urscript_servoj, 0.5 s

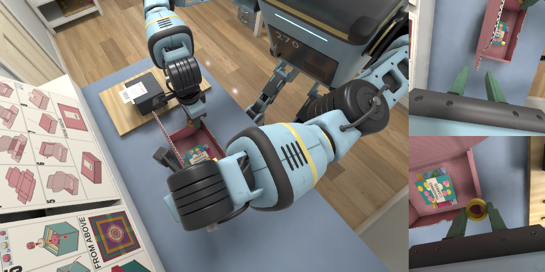R joints 127 24 -98 94 96 -85 81, 521 -86 94, 0 0 -100, -21 -98 0, 39. L joints 127 3 -68 21 87 -104 -80, 679 126 210, -9 -25 -96, -98 19 4, 35. Torso joints 365. Camera 724 239 687, -28 -38 -88, -73 68 -6
servoj([2.2147, 0.4205, -1.7104, 1.6414, 1.6772, -1.4771, 1.4218]) # right
rq_move(164) # right
servoj([2.2122, 0.0441, -1.1848, 0.3609, 1.5175, -1.8186, -1.3923]) # left
rq_move(175) # left
set_torso([0.365])

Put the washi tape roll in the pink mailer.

servoj([2.1818, 0.1107, -1.6934, 1.1994, 1.6887, -1.4944, 1.2923]) # right
rq_move(182) # right
servoj([2.2113, 0.0464, -1.1841, 0.3672, 1.5181, -1.8188, -1.3884]) # left
